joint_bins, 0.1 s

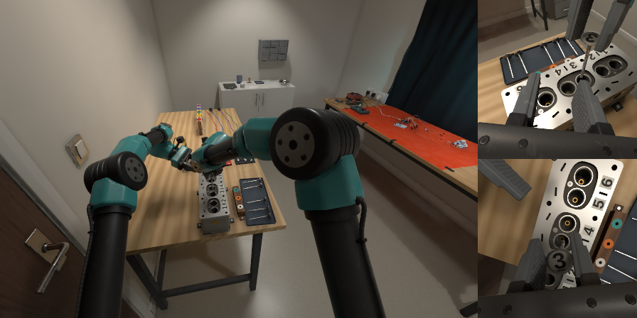R joints -33 46 95 -33 27 -160, 673 116 226, 36 27 -89, 61 -79 1, 31. L joints 5 60 46 46 99 55, 740 182 213, -27 -90 -33, -91 35 -23, 40. Camera 58 0 737, 81 -1 -59, -1 -100 0

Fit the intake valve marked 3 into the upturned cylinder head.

129 130 129 125 125 131 1 128 128 128 128 128 128 108
